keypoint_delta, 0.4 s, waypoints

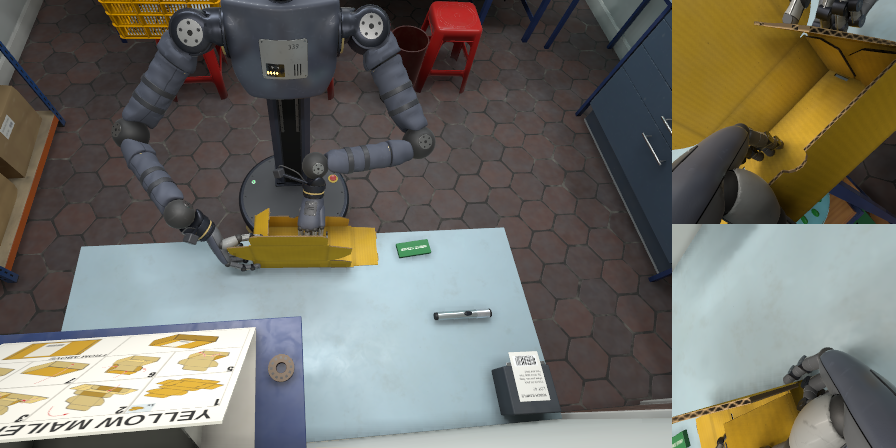R -158 991 416, 96 25 16, -9 77 -63, 49, tips 16 3 125, 16 91 125, 6 44 70, -10 41 62, -22 40 56. L -23 1058 508, 4 100 -7, 13 6 99, 96, tips 15 16 121, 21 -106 124, 4 -106 125, -13 -107 122, -28 -104 102. Base. Camera 1071, 5 89 46, 100 -6 0

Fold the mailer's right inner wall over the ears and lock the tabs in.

R508498524501543473487512459t499501499i499495500m500500500r500500500l501500500 L501514499502493509503507518t500500500i500500500m501516502 B500500500
